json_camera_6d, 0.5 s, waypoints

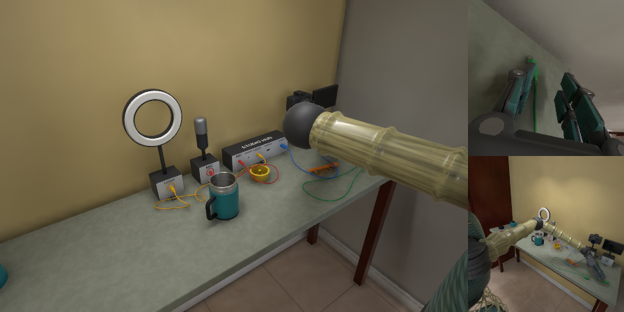R 591 -43 1175, 89 31 32, 35 -5 -93, 41. Base. Camera 624, -4 -86 -51
{"arm": {"position": [0.591, -0.043, 1.175], "rotation": [0.275, -0.949, 0.156, 0.352, -0.052, -0.935], "gripper": 0.041}, "base": [0.000, 0.000, 0.000]}

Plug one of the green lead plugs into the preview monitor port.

{"arm": {"position": [0.583, -0.053, 1.168], "rotation": [0.274, -0.949, 0.155, 0.354, -0.050, -0.934], "gripper": 0.075}, "base": [0.000, 0.000, 0.000]}
